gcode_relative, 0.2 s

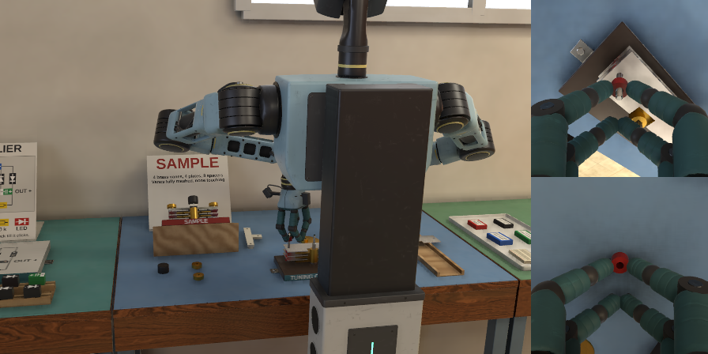R 405 -170 16, -2 8 -100, -96 -26 0, 10, tips 18 -12 130, 19 14 130, -19 7 128, -19 -6 128. L 278 55 91, -6 -6 -100, 71 -71 0, 10, tips 19 13 131, 19 -13 131, -19 -7 128, -19 5 128. Base. Camera -1187 434 666, 95 -19 -26, -19 -98 2

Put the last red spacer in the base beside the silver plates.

T1 G91 G1 X0.0 Y0.0 Z0.0 A0.0 B0.0 C0.0 S0.0
T2 G91 G1 X0.0 Y0.0 Z0.0 A0.0 B0.0 C0.0 S0.0
